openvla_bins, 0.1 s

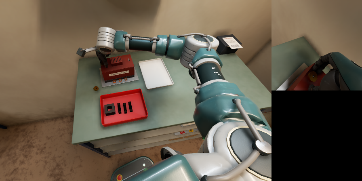R -169 -151 672, 1 53 85, -49 -73 47, 37, tips 14 20 124, 24 72 126, 6 72 125, -10 42 60, -22 40 54. Base. Head -24 57. Camera 605, 0 -54 -84

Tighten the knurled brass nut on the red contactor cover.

127 128 128 128 127 128 100 128 128 128 128 128 128 128 129 128 128 127 129 128 128 128 128 128 128 128 128
